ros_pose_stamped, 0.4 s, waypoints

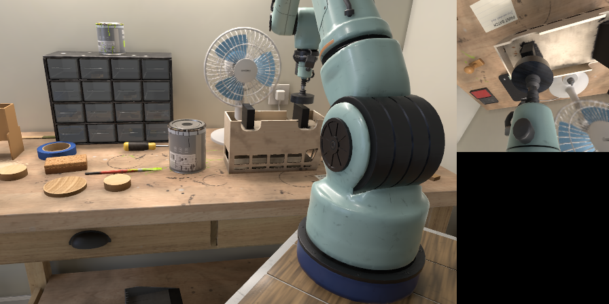R 584 -549 220, 0 0 -100, 71 70 0, 0. Camera 171 397 423, 54 -76 -36, -81 -59 3
pose: {position: {x: 0.5836, y: -0.5487, z: 0.2203}, orientation: {x: -0.387, y: -0.922, z: 0.000, w: 0.001}}
gripper: {position: 0.0000}

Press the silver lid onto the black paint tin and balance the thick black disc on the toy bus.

pose: {position: {x: 0.5840, y: -0.5486, z: 0.2042}, orientation: {x: -0.387, y: -0.922, z: 0.000, w: 0.000}}
